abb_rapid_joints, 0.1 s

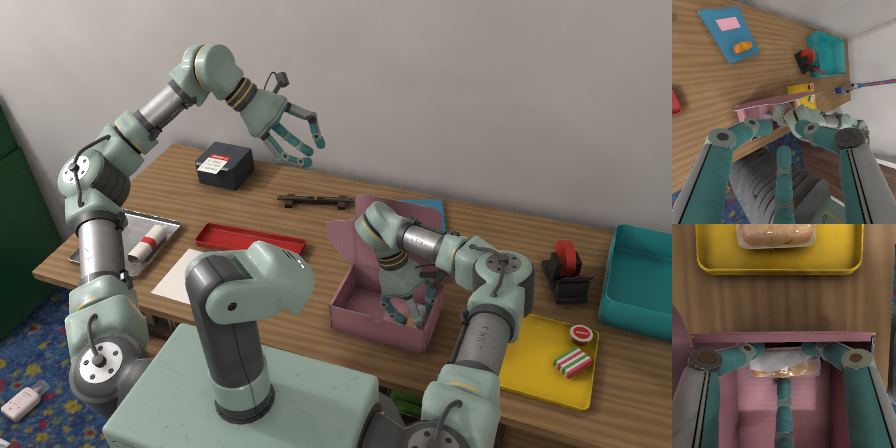R joints 86 9 -97 77 -143 125 56, 535 -75 31, -1 -34 -94, -85 50 -17, 53, tips 0 -33 146, 29 14 146, -32 19 147. L joints 106 42 -76 76 -87 96 -56, 584 157 366, 18 -68 -72, 31 -65 69, 30, tips 0 23 147, 20 -12 147, -20 -11 146. Torso joints 283. Base. Camera -327 -280 1017, 71 31 -64, 36 -93 -5
T_ROB_R: MoveAbsJ [85.7,8.5,-96.6,76.5,-143.2,125.2,56.3], vmax, fine, tool0;
T_ROB_R: g_MoveTo 52.6;
T_ROB_R: Set_thumb [0.0,-33.3,146.1];
T_ROB_R: Set_index [28.8,14.3,145.7];
T_ROB_R: Set_middle [-32.4,18.9,147.2];
T_ROB_L: MoveAbsJ [105.6,42.0,-76.2,75.8,-86.8,95.6,-56.1], vmax, fine, tool0;
T_ROB_L: g_MoveTo 30.3;
T_ROB_L: Set_thumb [0.0,23.0,146.7];
T_ROB_L: Set_index [20.3,-11.8,146.8];
T_ROB_L: Set_middle [-20.0,-11.4,146.5];
Set_torso [283.1];
Set_base [0.0,0.0,0.0];

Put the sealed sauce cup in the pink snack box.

T_ROB_R: MoveAbsJ [86.8,8.1,-96.5,76.7,-142.6,126.2,56.1], vmax, fine, tool0;
T_ROB_R: g_MoveTo 53.3;
T_ROB_R: Set_thumb [0.0,-33.0,146.0];
T_ROB_R: Set_index [29.5,14.6,145.7];
T_ROB_R: Set_middle [-31.9,18.9,147.1];
T_ROB_L: MoveAbsJ [105.6,42.0,-76.2,75.9,-86.8,95.6,-56.0], vmax, fine, tool0;
T_ROB_L: g_MoveTo 29.9;
T_ROB_L: Set_thumb [0.0,23.8,146.4];
T_ROB_L: Set_index [20.1,-11.3,146.1];
T_ROB_L: Set_middle [-20.1,-11.3,146.1];
Set_base [0.0,-0.2,0.0];
